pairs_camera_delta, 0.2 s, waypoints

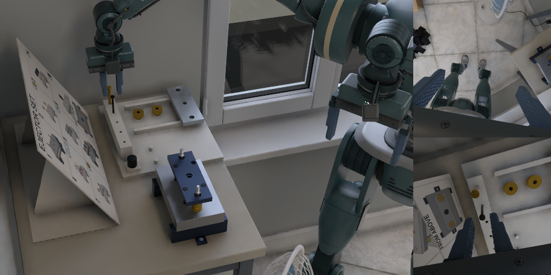R -238 -121 1734, -4 77 64, 96 -16 25, 25. L 274 12 1207, -4 76 65, -85 -37 38, 110. Base. Camera 1171, 4 -76 -65

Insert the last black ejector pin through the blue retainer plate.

R: position x=+0 y=+8 z=+7 | L: position x=+0 y=+0 z=+0
